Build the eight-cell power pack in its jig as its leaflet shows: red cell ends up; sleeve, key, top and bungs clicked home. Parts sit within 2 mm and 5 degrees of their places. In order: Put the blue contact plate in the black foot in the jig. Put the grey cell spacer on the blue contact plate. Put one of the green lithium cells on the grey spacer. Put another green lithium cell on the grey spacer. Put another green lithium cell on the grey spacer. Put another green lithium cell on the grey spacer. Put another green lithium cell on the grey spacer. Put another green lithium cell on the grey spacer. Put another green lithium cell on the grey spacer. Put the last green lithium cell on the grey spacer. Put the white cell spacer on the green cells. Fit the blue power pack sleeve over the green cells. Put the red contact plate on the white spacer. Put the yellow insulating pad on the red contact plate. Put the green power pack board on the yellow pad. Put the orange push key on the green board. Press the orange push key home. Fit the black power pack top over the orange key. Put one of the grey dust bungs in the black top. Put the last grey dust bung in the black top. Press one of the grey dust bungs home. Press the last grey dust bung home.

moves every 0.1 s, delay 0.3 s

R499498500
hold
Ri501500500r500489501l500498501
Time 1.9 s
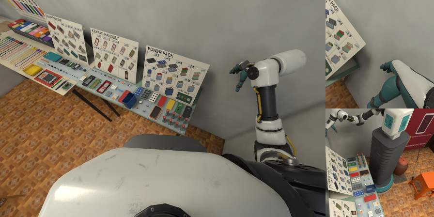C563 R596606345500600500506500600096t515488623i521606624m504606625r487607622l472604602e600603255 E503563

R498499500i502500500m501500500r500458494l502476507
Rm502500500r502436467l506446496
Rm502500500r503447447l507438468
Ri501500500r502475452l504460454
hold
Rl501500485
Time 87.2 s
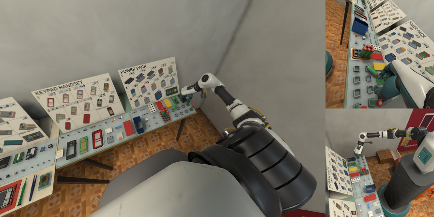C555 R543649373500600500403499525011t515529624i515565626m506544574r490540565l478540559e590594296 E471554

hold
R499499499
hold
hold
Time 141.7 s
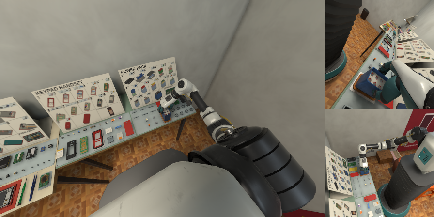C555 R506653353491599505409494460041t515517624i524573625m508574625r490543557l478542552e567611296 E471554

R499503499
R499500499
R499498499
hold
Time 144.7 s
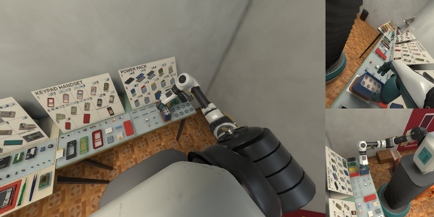C555 R506643352491599505409494460056t515511624i524582626m506583626r490540566l478539560e569609298 E471554

B499495507
R500499500 B497486518
B495476531
B494468542
R503499500 B493463549
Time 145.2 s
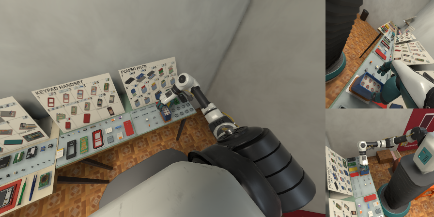C555 R506643352491599505409494460056t515511624i524582626m506583626r490540566l478539560e570609298 E471554

B493461551
B493463549
B494468543
B495475534
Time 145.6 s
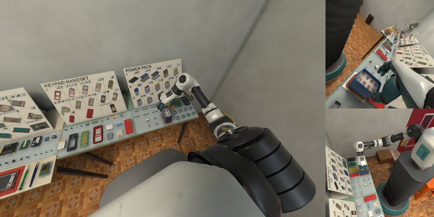C555 R507643353491599505409494460056t515511624i524582626m506583626r490540566l478539560e570609299 E471554

B497484522
hold
hold
hold
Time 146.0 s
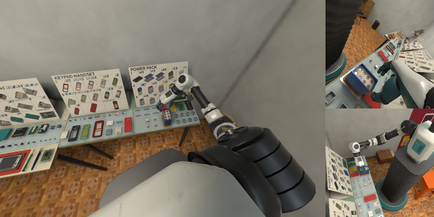C555 R505643352491599505409494460056t515511624i524582626m506583626r490540566l478539560e568609298 E471554

hold
hold
hold
hold
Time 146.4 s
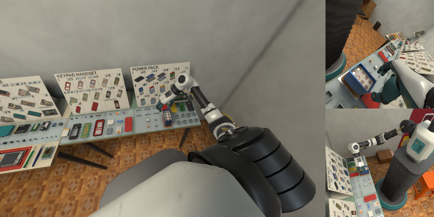C555 R506643352491599505409494460056t515511624i524582626m506583626r490540566l478539560e569609298 E471554

hold
hold
R498501508499504499500t500501500m500499500
R498506517498509498500t501510499i500495499m500495499r500500499l501500499
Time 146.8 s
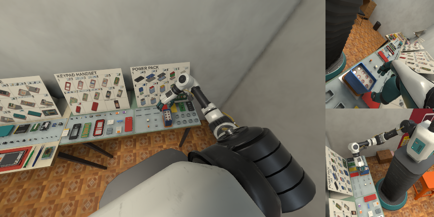C555 R506643352491599505409494460056t515511624i524582626m506583625r490540566l478539560e569609298 E471554

R497516525497512497500t500503500i500497500m500497500r500501500l501500500
R497525526497513496500t501513499i500494500m500493499r500500499l501500499
R496531526497512497500t499497500i500500501m500500501r500500501l500499500
R497532522498511497500i500501500m500501500
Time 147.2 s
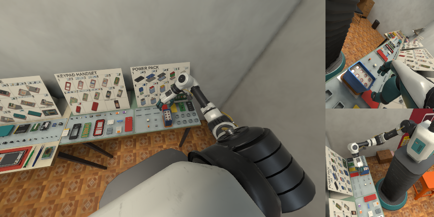C555 R506644356492600504407494465053t515513624i524581625m506581625r490540566l478539560e568609300 E471554

R497527515499508498500
R499519508500505498500
R499509503
R500502500
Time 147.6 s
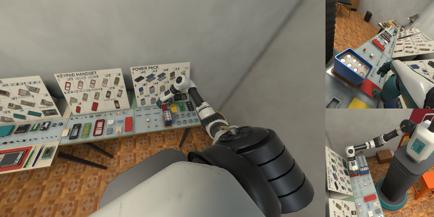C555 R505656365497600500402497480046t515517624i524578626m506578625r490540566l479539559e560609303 E471554

hold
hold
hold
R502500499500501500500
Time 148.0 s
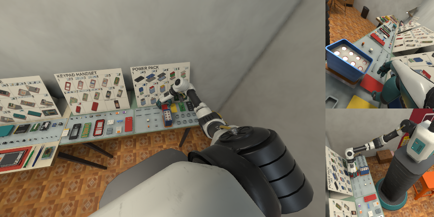C555 R505661368498600500401498484050t515514624i524579625m506580625r490540566l479539559e557609304 E471554

R503503499
R503507499
R501509499
R500510499
R499509499
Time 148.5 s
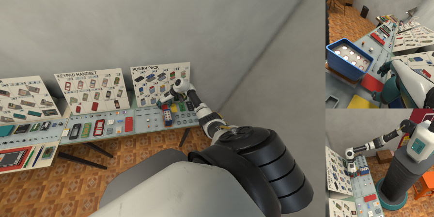C555 R506662368498600500401498485050t515514624i524579625m506580625r490540566l479539559e558609304 E471554

R499507499
R499504499
hold
hold
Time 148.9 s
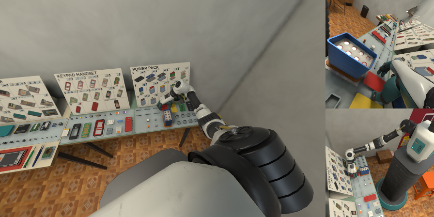C555 R506666368498600499401498485050t515514624i524579625m506580625r490540566l479539559e557610304 E471554

hold
Rt500505500i500495500m500495500
hold
Ri500495500m500495500
Rt500504500i500495500m500495500
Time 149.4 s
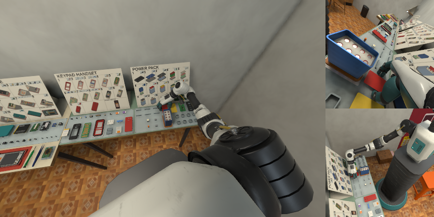C555 R506668368498600500401498485050t515514624i524579625m506580625r490540566l479539559e556610304 E471554

Rt500499500i500495500m500495500
Rt501500500i500499500m500499500
Rt501504500r500500498l500501499
Rr500500497l500501498
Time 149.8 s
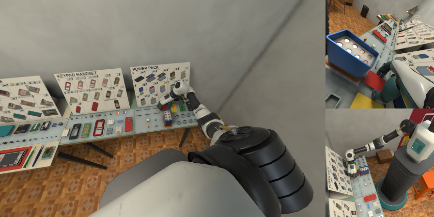C555 R506668368498600500401498485041t515518624i524574625m506574625r490540566l479539559e556610304 E471554

Rt500506500i500498500m500499500l501500497
R499496499m500497499r500500497l501500497
R499493499i500496499
R500489498r500501498l500501499
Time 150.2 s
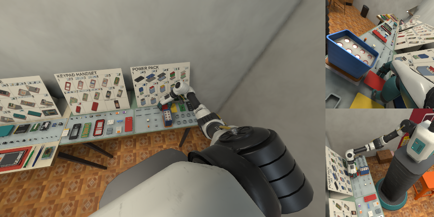C555 R506668368498600500401498485041t515518624i524574626m506574625r490540565l479539558e556610304 E471554

R500483498t500505499l500501499
R500475497t500503499i500498500m500498500
R500464496500500501500m500498500
R501453495t500503501i500497501m500496501r500499505l500499505
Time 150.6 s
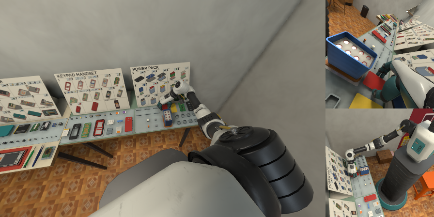C555 R506666368499600500401498485036t515521624i524571625m506572625r490540562l479539556e557610303 E471554

R502452485i500496501
R504463469i500496500m500496500l500499504
R506478453t500505500i500494500m500495500
R506488457t500505500i500494500m500495500
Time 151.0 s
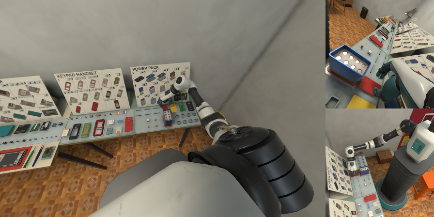C555 R506654367498600500401498485030t515524624i524569625m506569625r490540562l479540556e561608303 E471554

R503495475t500505500i500495500m500495500
Rt500505500i500494500m500495500
Rt499505500i500494500m500495500
Rt499505500i500494500m500495500
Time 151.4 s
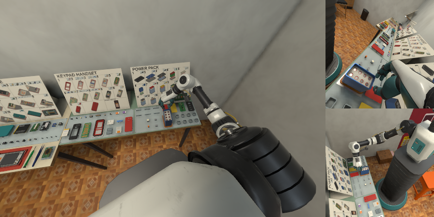C555 R508643353498600500401498485020t515529625i524563626m506564625r490540566l479539560e573608297 E471554

Rt500505500i500493500m500495500
Rt500505500m500495500
R500497499t500506500m500495500
R499495499t500506500i499498499m500495500
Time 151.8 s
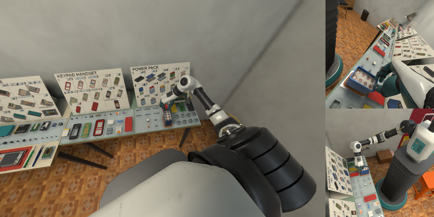C555 R508643352498600500401498485007t515534625i524556626m506558625r490540566l479539560e575608295 E471554

R499490499t500504499i499497499m500498499r500501499
R499485499t500505498i499497499m500498499r500501498l500500498
R500483499t500504498r500500497
R500488499m500498499r500500497l501500497
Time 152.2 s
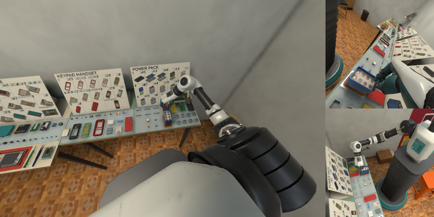C555 R508643352497600499401497485000t515540625i524551626m506552626r490540566l479539560e574608296 E471554

R499494499r499500497
Rt501504499l500501498
Rr500501498
Rr500501499l500501499
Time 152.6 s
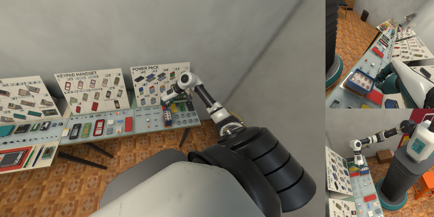C555 R508638352498600500401498485000t515541624i524550626m506551625r491540563l479539558e576606297 E471554

hold
R501501501t500502499i500499500m500500499
R505506507t500493500i501509501m500509501r500500502l500499501
R510512514t500479501i501519502m501520501r500499503l500500502
R516519521t500474501i500526500m500525501r500499505l500500502
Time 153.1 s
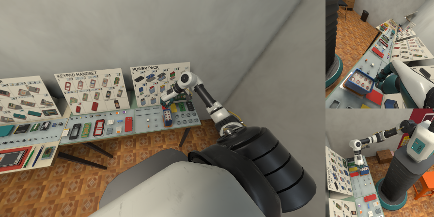C555 R508638352498600499401498485000t515541624i524550626m507551625r490541561l479540556e575606297 E471554

R519526525t500479500m500520500r500499503l500500502
R520532526i499514497r500500502
R519534525l500500501
R517533522501500499500l501500501
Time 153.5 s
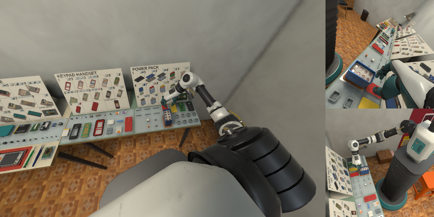C555 R513644358497600499401497485035t515521625i524570627m507572626r490540565l478540557e575606298 E471554

R514528518i500501500
R509522512
R505515506l500499501
R502507502
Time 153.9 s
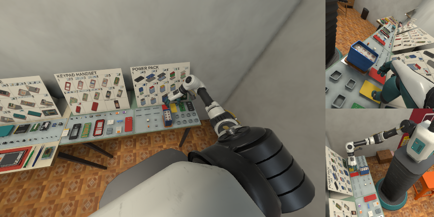C555 R520657367498600499401498485050t515514624i524579625m507579626r490540566l479540559e570606302 E471554

hold
hold
hold
R500503499
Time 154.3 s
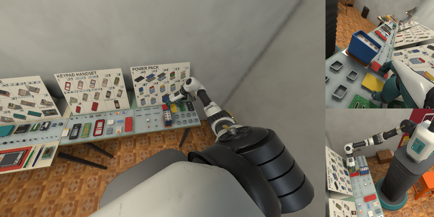C555 R522663370498600500401498485050t515514624i524579625m507579626r490540566l479539560e567606304 E471554

R500508499
R500511499
R499509499
R499506499
hold
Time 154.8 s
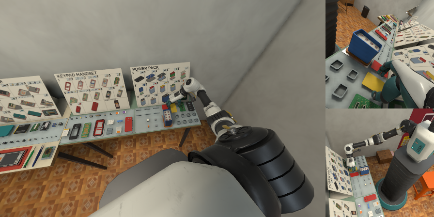C555 R523664370498600500401498485050t515514624i524579625m507579626r490540566l479539560e566606304 E471554

R500500499
hold
hold
hold
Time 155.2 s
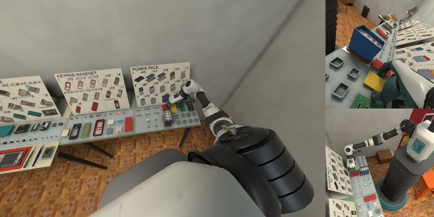C555 R522668370498600500401498485050t515514624i524579625m507579626r490540566l479539560e565606304 E471554

Rt500505500i500495500m500494500
hold
Rt500505500i500495500
Rt500504500i500495500m500494500
Rt500499500m500499500
Rt500501500i500500501m499499499
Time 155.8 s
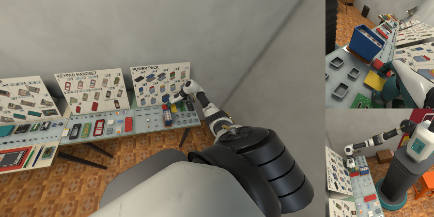C555 R522668370498600500401498485042t515518625i524575625m507574626r490540566l479539560e565606304 E471554

Rt500506499i500500499m499498499r500500498l500501498
Rr500500497
R500497499i500498499l501500497
R500496499m500497499r500500497l501500498
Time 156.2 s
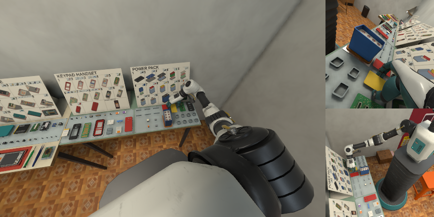C555 R522668370498600500401498485041t515517625i524574626m506573625r490540566l479539560e565606304 E471554

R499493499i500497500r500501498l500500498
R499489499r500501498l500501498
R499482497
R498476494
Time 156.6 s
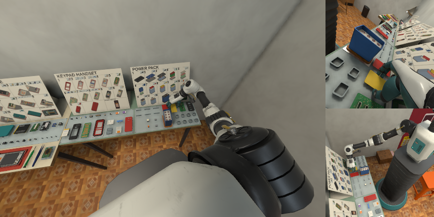C555 R523667370498600500401498485040t515519624i524574625m506573625r490540562l479539557e565606304 E471554

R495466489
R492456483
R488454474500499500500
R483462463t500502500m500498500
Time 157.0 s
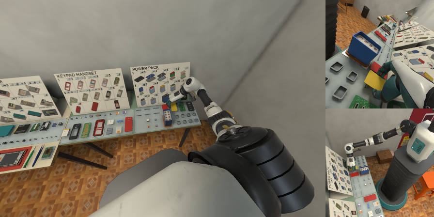C555 R522661369498600500401498485040t515519624i524574625m506573625r490541561l479540555e568606303 E471554

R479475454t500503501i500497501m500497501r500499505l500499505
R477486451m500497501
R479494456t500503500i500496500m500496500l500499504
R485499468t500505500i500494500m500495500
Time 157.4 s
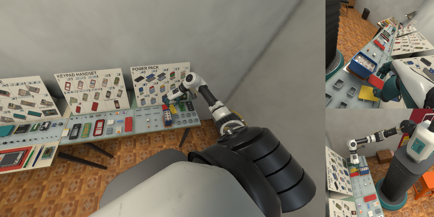C555 R517645358499600501401499484032t515523624i524571625m506570625r490541561l479540555e576604299 E471554

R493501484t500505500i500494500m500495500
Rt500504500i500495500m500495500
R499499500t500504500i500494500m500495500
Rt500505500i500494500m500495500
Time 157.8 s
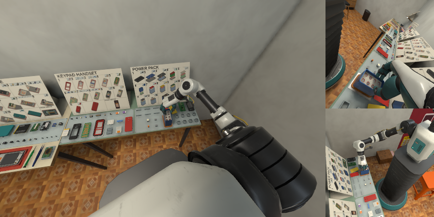C555 R510643344498600500401498485023t515528624i524566625m506565625r490540566l478539560e581607292 E471554

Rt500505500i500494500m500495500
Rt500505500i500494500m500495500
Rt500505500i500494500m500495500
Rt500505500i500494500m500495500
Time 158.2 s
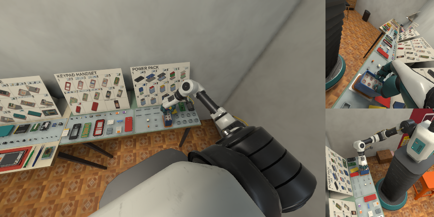C555 R510644343498600500401498485011t515533625i524559626m506559625r490540566l478539560e581607291 E471554

Rt500497500i500502500m500505500
R500498507501500497500t500483500i501519500m500519500
R501498517501500494500t500476500i501526500m500524500
R502497531502500491500i500522500m500520500
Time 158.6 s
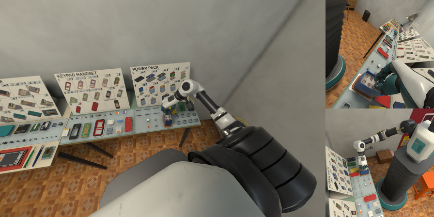C555 R510644343498600500401498485000t515539625i524552626m506553626r490540566l478539560e581607291 E471554

R503499539502500489500i499512499
R503510540502501488500
R502524535501501489500
R502533529501500491500
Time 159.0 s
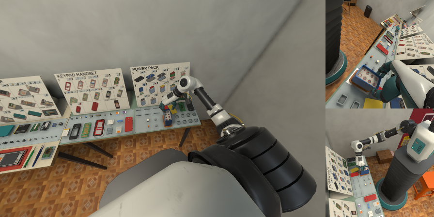C555 R511643352506600502401506485045t515517625i525577626m506577626r490540566l478539560e576607295 E471554

R502534524502500492500
R501528516502500494500
R500520509
R500510504
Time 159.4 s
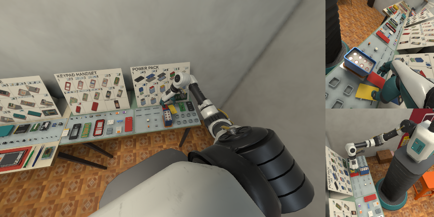C555 R513653365520598502403520485050t515514625i524579625m506580626r490540566l478539560e564608303 E471554

hold
hold
hold
R500504498
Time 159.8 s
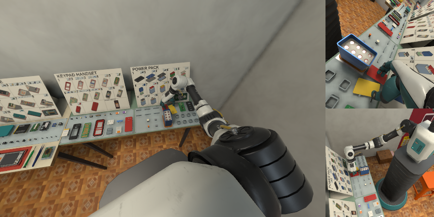C555 R514660369524597503404524485050t515514625i524579625m506580626r490540566l478539560e558608305 E471554

R500509498
R500510498
R499505499
R499502499
hold
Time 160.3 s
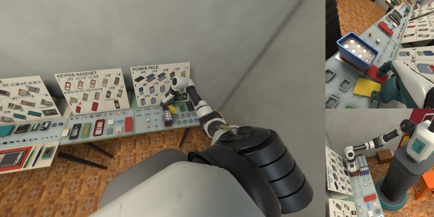C555 R514662369524597504404524486050t515514625i524579625m506580626r490540566l478539560e558609304 E471554

R498500499
R496500499
R494500498m501501500
R494500498i500503501
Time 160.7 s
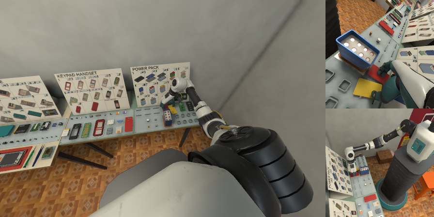C555 R513664369523597504404524485049t515514625i524578625m506579625r490540566l478539560e558609305 E471554

R494500498
R495499498
R497498498i500505500
R498496499
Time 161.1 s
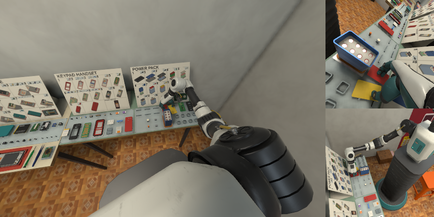C555 R512664369523597504404523486048t515514625i524577625m507579625r490540566l478539560e556609304 E471554

R499493499i500504500m499500500
R498490499
R493491498499499507500i500499500
R487495497498499515500i500498500
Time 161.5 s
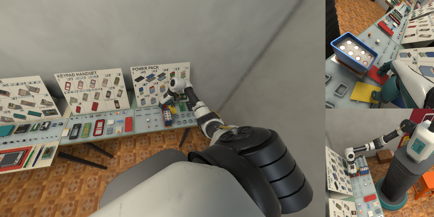C555 R511664368523597504404524486050t515514625i524580626m507580625r490540566l478539560e556609304 E471554

R486501496497499519500
R487504497498499517500
R491502498499500511500i500499500
R495500498
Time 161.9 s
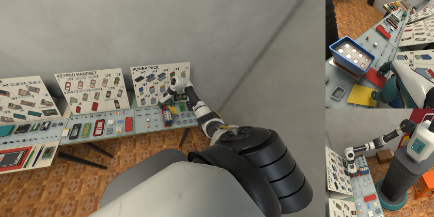C555 R508661368515599503402515484051t515514625i524581626m506580625r490540566l478539560e556609304 E471554

R498498498500500501500
hold
R500498499
R500501499
